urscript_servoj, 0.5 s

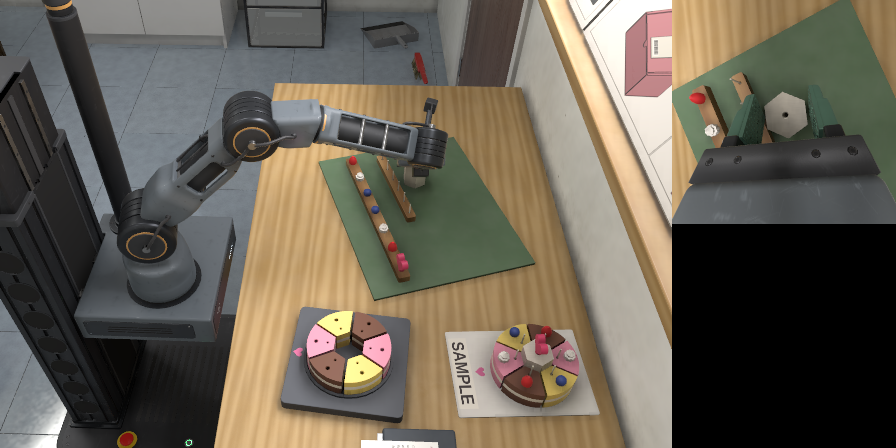R joints -10 38 72 -132 -70 -100, 598 228 72, -2 71 -71, 100 3 0, 53. Torso joints 283. Base. Camera 467 -886 1002, -3 70 -72, 100 4 0
servoj([-0.1735, 0.6708, 1.2621, -2.2984, -1.2166, -1.7394])
rq_move(110)
set_torso([0.283])
set_base([0.000, 0.000, 0.0000])

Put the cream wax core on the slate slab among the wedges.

servoj([-0.1736, 0.6590, 1.2419, -2.3067, -1.2378, -1.7141])
rq_move(145)
set_base([0.000, 0.000, 0.0003])
